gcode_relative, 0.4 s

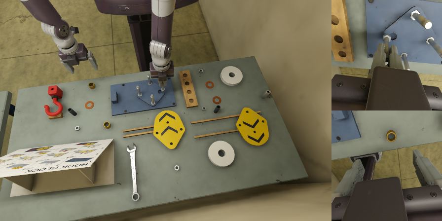R 267 -334 147, 0 0 -100, 0 -100 0, 94. L 371 4 102, 1 1 -100, -8 -100 -1, 11. Base. Camera 818 -53 816, -39 6 -92, 17 99 0

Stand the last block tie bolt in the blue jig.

T2 G91 G1 X-2.7 Y-12.0 Z-0.2 A0.0 B0.0 C0.0 S0.0
